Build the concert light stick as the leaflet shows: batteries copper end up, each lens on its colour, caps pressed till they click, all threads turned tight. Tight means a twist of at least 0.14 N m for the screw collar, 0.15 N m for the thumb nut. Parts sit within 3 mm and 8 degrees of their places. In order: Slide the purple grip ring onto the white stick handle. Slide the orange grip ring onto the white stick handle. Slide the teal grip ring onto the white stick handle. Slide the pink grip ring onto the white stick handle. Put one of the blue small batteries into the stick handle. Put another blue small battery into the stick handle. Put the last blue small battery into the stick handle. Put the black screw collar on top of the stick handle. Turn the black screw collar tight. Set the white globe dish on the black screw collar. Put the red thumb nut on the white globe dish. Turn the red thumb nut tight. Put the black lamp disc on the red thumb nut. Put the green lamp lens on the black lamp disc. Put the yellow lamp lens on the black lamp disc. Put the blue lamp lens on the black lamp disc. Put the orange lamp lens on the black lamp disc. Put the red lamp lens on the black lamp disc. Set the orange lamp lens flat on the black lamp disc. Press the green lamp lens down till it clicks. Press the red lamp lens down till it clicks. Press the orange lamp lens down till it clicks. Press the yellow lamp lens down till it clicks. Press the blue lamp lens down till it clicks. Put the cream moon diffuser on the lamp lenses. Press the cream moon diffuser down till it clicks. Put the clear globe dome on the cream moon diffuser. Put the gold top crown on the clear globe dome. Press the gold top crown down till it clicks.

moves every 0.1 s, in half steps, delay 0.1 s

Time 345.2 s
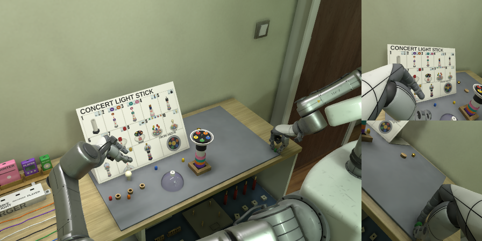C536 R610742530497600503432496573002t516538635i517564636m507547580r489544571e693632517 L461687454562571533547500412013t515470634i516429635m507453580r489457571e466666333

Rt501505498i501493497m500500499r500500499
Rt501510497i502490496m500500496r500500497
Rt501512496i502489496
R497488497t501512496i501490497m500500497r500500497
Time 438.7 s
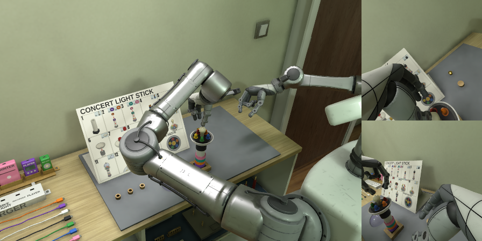C536 R571695532458571443420500560016t515528634i516573636m507547580r489543571e696660519 L523688507500600499547500411028t515472634i526428635m507427635r489457568e478653419

hold
L500498496
L500500496
L501510498
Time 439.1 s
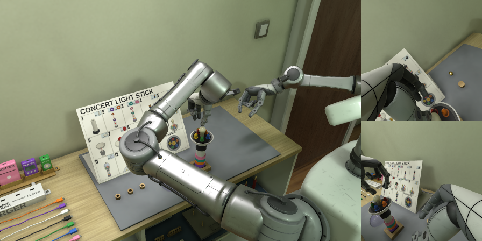C536 R571695532458571443420500560016t515528634i516573636m507547580r489543571e695660519 L523688507500600500546500411028t515471634i526428635m507427635r489457571e478653419

L500520500
L501524498
L499528497
L498528499
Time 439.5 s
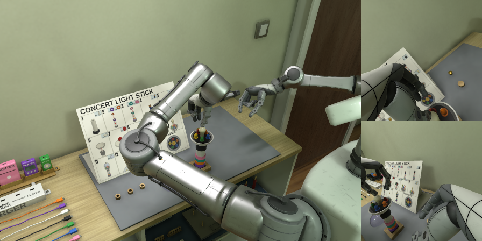C536 R571694531458571443420500560016t515528634i516573636m507547580r489543571e695660519 L523690507500600500547500411025t515469633i526428635m507427635r489457571e478654419

Lt499504502
Lt499506502
L496526499
Lt499507502
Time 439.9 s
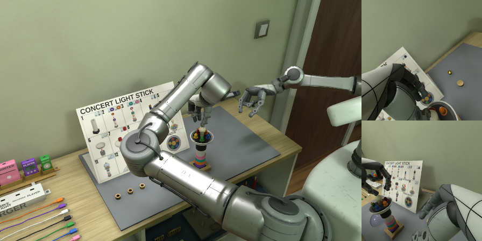C536 R571695531458571443420500560016t515528634i516573636m507547580r489543571e695660520 L523690507500600500546499411024t516468633i526428635m507427635r489457571e478654420

Lt499507503
Lt498509503i500498500m500498500
L496508499t498510503
L497486497t498511502
L482476475504502501500
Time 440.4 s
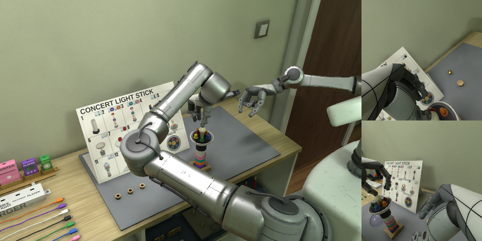C536 R571695531458571443420500560016t515528634i516573636m507547580r489543571e695660520 L523690507500600499547499412029t515472635i526426635m507426635r489457571e478654420

L459474445t500501499
Re497504501 L446504429504504501500t501496499e454516426
L446542431504504501500t501495499
L448566441502504501500t501496499
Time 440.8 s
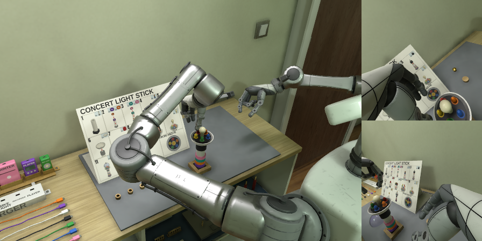C536 R571694532458571443420500560016t515528634i516573636m507547580r489543571e696660519 L516688499499600501545501411035t514477635i526426635m507425635r489457571e472653409

L453576445502504501500
L455578445502504501500
L454576443502504501500
L454574443502504501500
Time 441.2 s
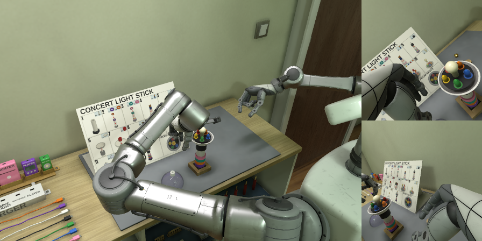C536 R571695532458571443420500560016t515528634i516573636m507547580r489543571e696660519 L505704487499600503542503409031t515473634i526426635m507425635r489457571e465662391

L457574446502504501500
L464560455502502501500
L475544466502502501500
L486524481
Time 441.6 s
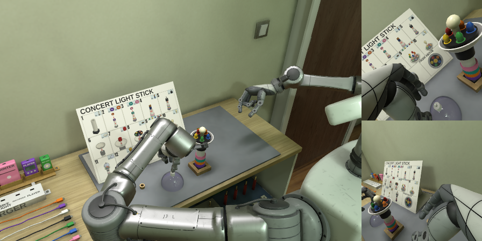C536 R571695531458571443420500560016t515528634i516573636m507547580r489543571e696660519 L496719476498600505540505408031t515473634i526426635m507425635r489457571e462668375

L495508491
hold
hold
hold
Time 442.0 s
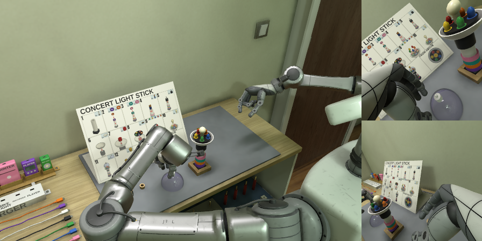C536 R571695532458571443420500560016t515528634i516573636m507547580r489543571e695660519 L494722473498600505539505408031t515473634i526426635m507425635r489457571e462669371

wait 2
L502498501
hold
L501500498
hold
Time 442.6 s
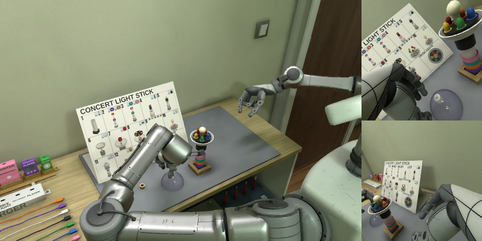C536 R571695532458571443420500560016t515528634i516573636m507547580r489543571e695660519 L494722474498600505539505408031t515473634i526426635m507425635r489457571e462669371

hold
L511504511
L518514525
L519524527
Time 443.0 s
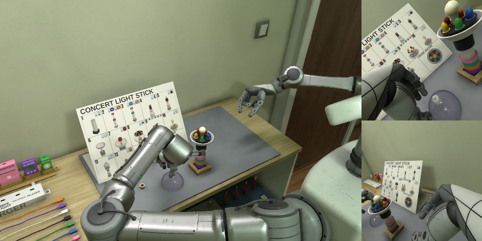C536 R571695531458571443420500560016t515528634i516573636m507547580r489543571e695660519 L496723475498600505539505408031t515473634i526426635m507425635r489457571e462670373

L517530522
L513528512e508528518
L504524501e508528507
L499514497e504514501
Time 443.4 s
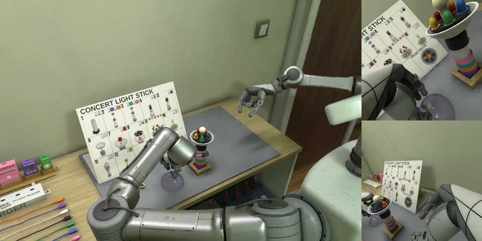C536 R571695532458571443420500560016t515528634i516573636m507547580r489543571e695660519 L499729480498600505539505408031t515473634i526426635m507425635r489457571e464675379

L499504497
hold
hold
Lt500497500i500503500m500503500
Lt501496500i500505500m500505500
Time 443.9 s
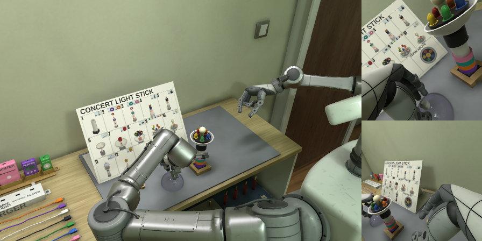C536 R571695532458571443420500560016t515528634i516573636m507547580r489543571e695660519 L498731480498600505539505408031t515473634i526426635m507426635r489457571e464676379

Li500505500m500505500
Lt501496500i500505500m500505500
Li500505500m500505500
Lt500497500i500505500m500505500
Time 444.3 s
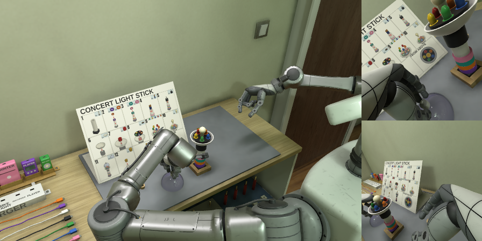C536 R571695532458571443420500560016t515528634i516573636m507547580r489543571e695660519 L498731480498600505539505408019t516468634i526432635m507432635r489457571e464676379

Lt500497500i500505500m500505500
Lt501496500i500505500m500505500
Li500506500m500505500
Lt500501500i499500500m500506500
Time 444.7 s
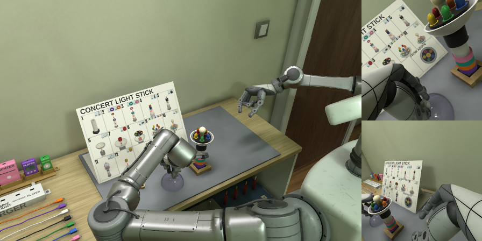C536 R571695532458571443420500560016t515528634i516573636m507547580r489543571e695660519 L498731480498600505539505408012t516466634i526438636m507437636r489457571e464676379

Lt501494499i499503499m500502499
Lt502485496i499505498m500505497r500500498
Lt503477492i498510496m499507495r500500497
Lt502477492i498511496m499509495r500500497
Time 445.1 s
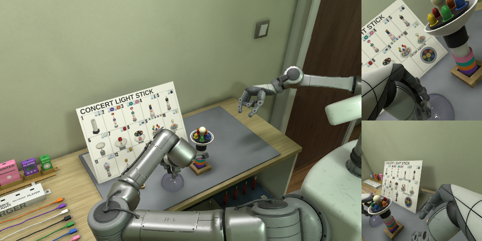C536 R571695532458571443420500560016t515528634i516573636m507547580r489543571e695660519 L498731480498600505539506408010t516465634i526439636m507439636r489456570e464676378

L501488498t502478492i498512496m499511495r500500497
L503464499t502482494i498510496m500509496r500500497
L506438502t501485496i498508497m500507497r500500497
L510416506t501485496r500499497
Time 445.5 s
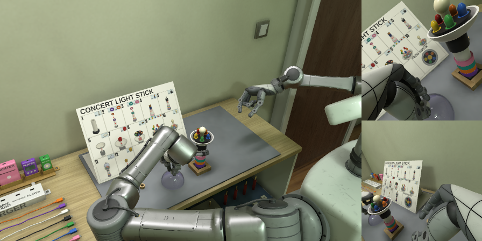C536 R571695532458571443420500560016t515528634i516573636m507547580r489543571e695660519 L499726480498600505539506408008t516464634i526440635m507439635r489456566e463675379

L515402510t501485495r500499497
L517398511t501484495r500499497
L516398509t501484495
L516398509t501484495r500499498
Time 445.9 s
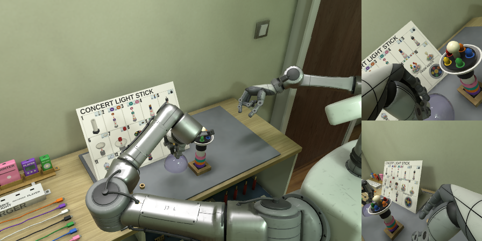C536 R571695532458571443420500560016t515528634i516573636m507547580r489543571e695660519 L502705482498600505539506408009t516464634i526440635m507439635r489455562e463664383

L515398510t501484495
L517398511t501484495r500498499
L529408520t501484495
L545422533t501484495e525468568
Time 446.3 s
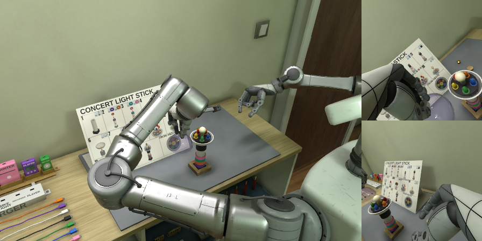C536 R571695532458571443420500560016t515528634i516573636m507547580r489543571e695660519 L505683485498600505539506408009t516464634i526440635m507439635r489454560e464652390

L561446546t501484495e535476585
L573472555t501484495
L569496553t501484495
L556512542t501484495
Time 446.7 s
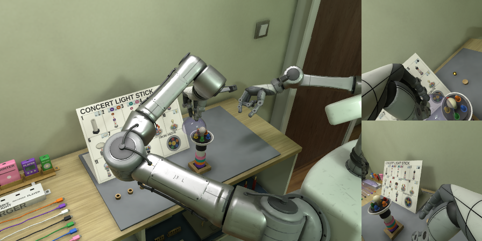C536 R571695532458571443420500560016t515528634i516573636m507547580r489543571e695660519 L519674496498600505539505408009t516464634i526440635m507439635r489453560e471645406

L533526524t502482494i497509496m500508496
L516536509t501484495i498508497m500507497
L504542500t501484495
L501540498t501484495
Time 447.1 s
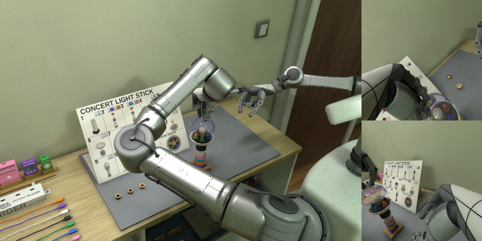C536 R571695532458571443420500560016t515528634i516573636m507547580r489543571e695660519 L526680502498600505539505408009t516464634i526440635m507439635r489453560e476647415

L501528498t501484495
Lt501484495
L500502496t502484495i497509497
Lt502483495
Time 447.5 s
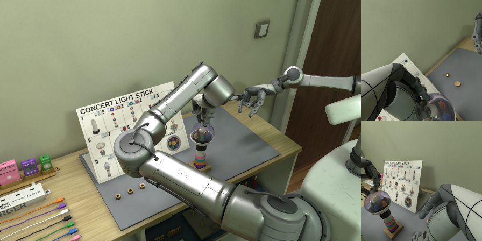C536 R571695532458571443420500560016t515528634i516573636m507547580r489543571e696660519 L526686502498600505539505408009t516464634i526440635m507439635r489453560e475651415

Lt502483494
Lt502483494
Lt502483494i498510496
Lt502483494
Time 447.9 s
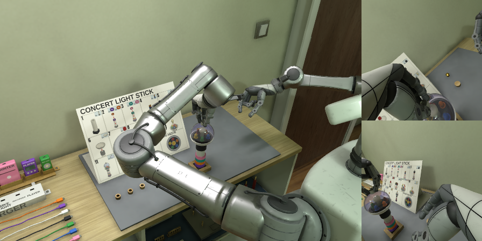C536 R571695532458571443420500560016t515528634i516573636m507547580r489543571e696660519 L526686502498600505539505408009t516464634i525439636m507439635r489453560e475651415

Lt502483494
Lt502483495
Lt501485495i498509497
Lt501485495
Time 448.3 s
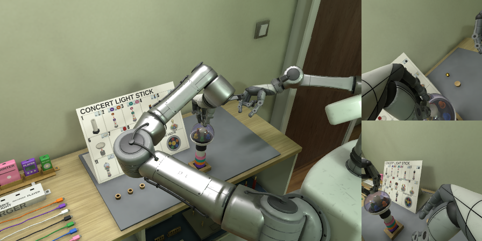C536 R571695532458571443420500560016t515528634i516573636m507547580r489543571e695660519 L526686502498600505539505408009t516464634i526440636m507439635r489453560e475651415

Lt501484495
L499500497502500501500t501484495
L499502497503500503500t501484495
L499506497t501484495
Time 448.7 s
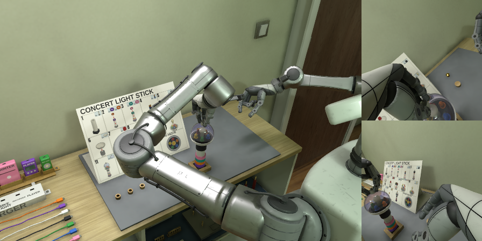C536 R571695532458571443420500560016t515528634i516573636m507547580r489543571e695660519 L526686502497600506539506408009t516464634i526439636m507439635r489453560e475651415

L500510496t501484495
L500510496t501484495
L499508497t501484495
Lt501484495
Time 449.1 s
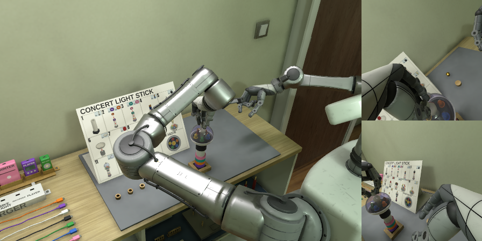C536 R571695532458571443420500560016t515528634i516573636m507547580r489543571e695660519 L525688502496600506539507408009t516464634i526439636m507439635r489453560e475652415

Lt501484495
Lt502483495
Lt502483495
Lt502483495
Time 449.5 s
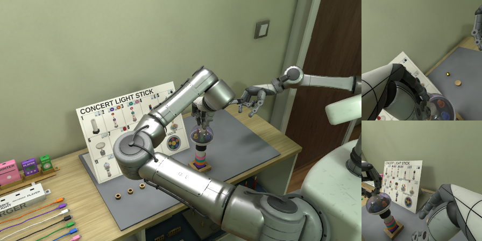C536 R571695532458571443420500560016t515528634i516573636m507547580r489543571e695660519 L525689502496600506539507408009t516464634i526440636m507439635r489453560e475652415

Lt502483495
Lt502483495
Lt502483494
L501506498t501483494
L501514498t501483494
L500520496t502482494i498510496
L499524497t502480493i498511495m499509496
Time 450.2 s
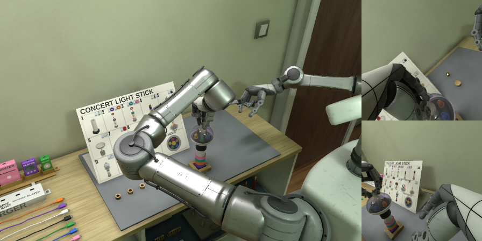C536 R571694531458571443420500560016t515528634i516573636m507547580r489543571e695660519 L526689502496600507539508408009t516464634i526440636m507439635r489453560e475652415

L499526497t502478492m499511495
Lt502478493
Lt502478493
L496524499t502478493
Lt502478493
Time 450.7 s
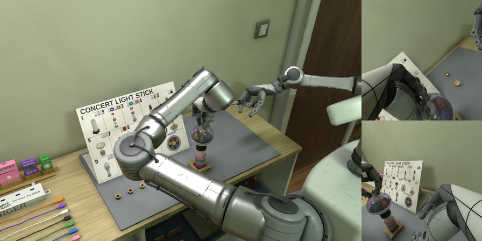C536 R571695531458571443420500560016t515528634i516573636m507547580r489543571e695660520 L526689502496600507539508408008t516464634i526440635m507439634r489453560e475652415

L497530497t502478493
L497536497t502478493
L496540499t502479493e498532499
L496544499t502479492i497511496
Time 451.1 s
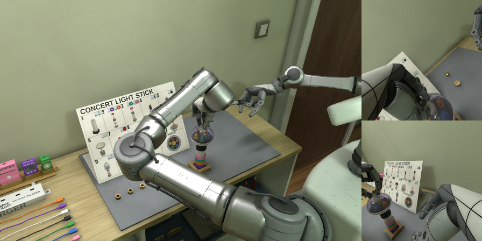C536 R571694531458571443420500560016t515528634i516573636m507547580r489543571e695660520 L526689502497600507539508408008t516464634i526440635m507438635r489453560e475653414

L496546499t502479493
Lt502479493
Lt502479493
Lt502479493
Lt502479493
Rt499496501i500506501m499499504 Lt502479493
Rt497485502i502518503m499501522 Lt502479493
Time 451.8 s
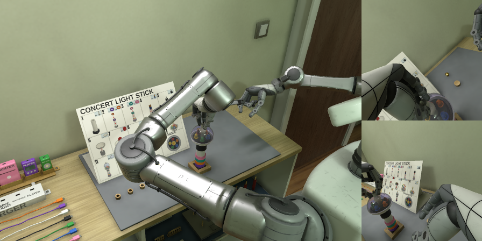C536 R571694531458571443420500560016t515528634i516573636m507547581r489543571e695661520 L526689502497600507539508408008t516464634i526439635m507438634r489453560e475654415

Rt495472500i505529501m497529546 Lt502479493
Rt495469498i508530498m498555547 Lt502479493
Rt497477497i507520497m501555528 Lt502479493
Rm503538507 Lt502479493
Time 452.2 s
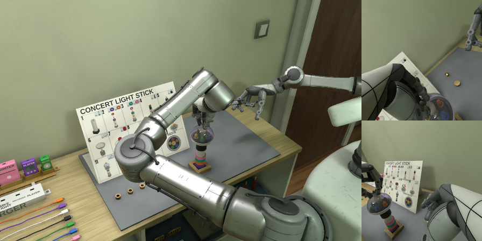C536 R571694531458571443420500560084t510497635i523607636m504587633r489543571e695661520 L526689502497600507539508408008t516464634i526439635m507438634r489453560e475654415

Rm502517500 Lt502479493
Lt502479493
R495502502t500502501i501500500m500498500 Lt501484495i498508497m500508497
R485514511507502494500t501506501i500497500m500493500 L496542499t500495499i499503499m500503499
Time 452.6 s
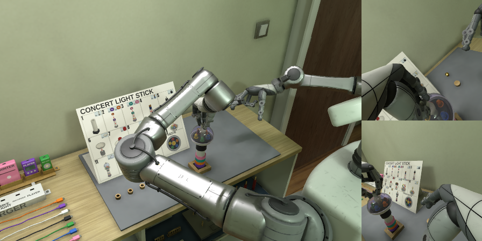C536 R571694531457571443420500560104t509490633i525611635m507612635r489543571e695661520 L526689502497600507539508408008t516464634i526439635m507438634r489453560e475654415

R470528522514504491500t501509501i500493500m500490500e471504514 L496538499498502499500t500501500i500499500m500500501
R454540533521506485500t502509500i500492499m500489500e450502523 L494532498500504500500m500499500
R447550541525508480500m500489500 L495524496499504502500t500501500i500499500
R442554543528510479500i500495499m500489500 L497510497t500502501i500499500m500498501
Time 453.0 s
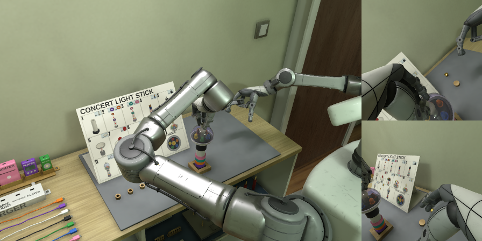C536 R564702537462580453422499562083t510501636i525601636m507600635r489543571e688661523 L526689502497600507537507407010t516464633i526438636m506437634r489453560e475654414

R441556545530510480500t501503499i500493500m500489500 L499492497499502502500t499505501i500497500m500496501
R442554543530510478500t501506500i500490500m500490500 L498472495t498509501i500491500m500491501r500501503
R442552542530510478500t501509500i500489500m500490500 L495454491503502499500t498509500i499489499m500490500r500503507
R442552542530510478500t502510500i500489500m500489500 L475460477505504487500t499505500i500493500m500494500r500503507
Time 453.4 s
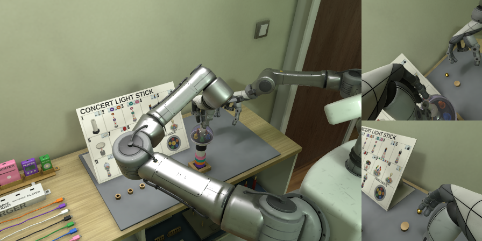C536 R552715549473592473426498567066t511506634i525591635m506586636r489543571e671659528 L525686502497600506536507407023t515471634i526431635m506431635r489454562e475652414

R442556542531510476500t502511500i500490500m500495500 L453480466507506477500t500501500r500502506
R441556541529510475500t502511500i500490500m500495500 L435500459508506469500t500498500r500501504
R443554540528508479500t502510500i500495500m500497500 L427510456507506466500r500500503
R455542532522506483500t501509500i500495500 L428518454507508466500e469566399
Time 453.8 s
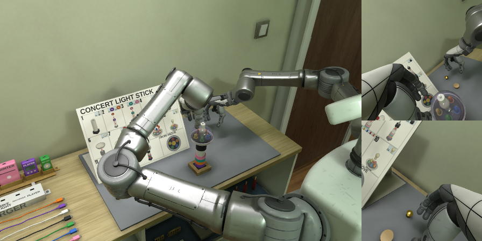C536 R540728559489599494430497571042t513519634i525578635m506577636r489543571e650659531 L515682495515598511533505406030t515473634i526427635m506427635r489457570e468655400

R472528521516506487500t500502500i500498500m500497499 L431522453509508467500
R487514510509504493500t500499500i500499500m500499500 L431526453507506466500
Rt500501500i500499500 L428528454507506466500
Rt500503500m500499500 L427528456507506466500
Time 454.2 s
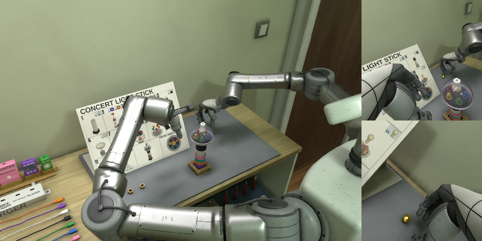C536 R534733564496600503432495573035t514523634i525576635m506574635r489543571e637660530 L501687485539591515529503404029t515472634i526427635m506427635r489456571e462667378

Rt501508499i500496499m500497499r500501498 L427528456507506466500
Rt500501500i501500500m500501500r500500501 L431528457504506467500
Ri500501500r500500501 L436526460504506469500
R503500499 L452520470503506475500
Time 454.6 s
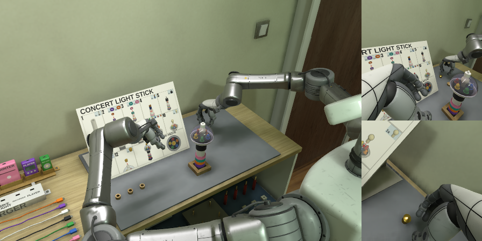C536 R534733563496600503432495573030t515528634i526574635m506574635r489543571e637660530 L486692476560578517525501403029t515472634i526427635m506427635r489456571e463680362

R503500499t500499500 L468516478502504484500
L487508488501502492500
L500502496
hold
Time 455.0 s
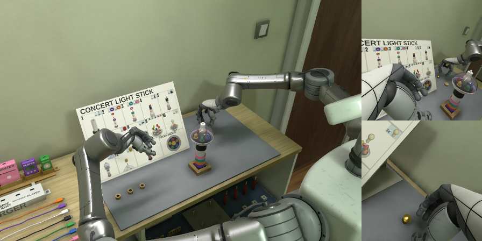C536 R534734563496600503432495573032t515526634i525575635m506575635r489543571e637660530 L480695472569571517523501403029t515472634i526427635m506427635r489456571e465686358

hold
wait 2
R504500500 L506498502
hold
hold
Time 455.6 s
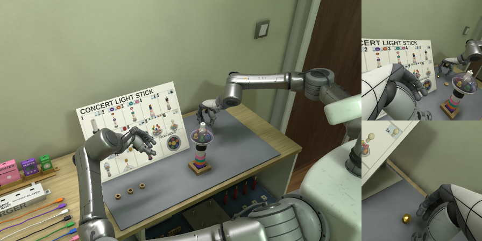C536 R534734564496600503432495573032t515526634i525575635m506575635r489543571e637660530 L480694472569571516523500403029t515472634i526427635m506427635r489456571e465686359

hold
R488504497
R474512496
R467522496
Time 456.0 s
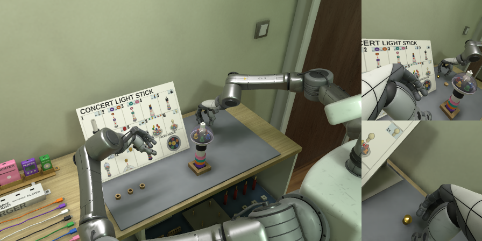C536 R533735563496600503432495573032t515526634i525575635m506575635r489543571e636661530 L480694472569571516523500403029t515472634i526427635m506427635r489456571e465686359

R472528495
R486528497
R499524497502500501500
R503514499
